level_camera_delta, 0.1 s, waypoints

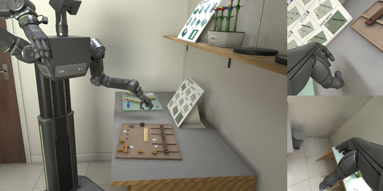R -358 127 816, 0 100 0, 75 0 -67, 81, tips 13 -10 103, 18 89 104, 3 90 105, -11 90 102, -24 88 86. L 36 585 1512, 0 100 -1, -100 0 -3, 17, tips 13 -19 90, 14 -60 91, 5 -36 63, -8 -34 55, -18 -33 50. Base. Camera 657, 1 30 95, 100 -3 0

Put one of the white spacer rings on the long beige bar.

R500500500 L511500417500527500499t500500500i500500500m500500499r500500500l500500499 B500500500
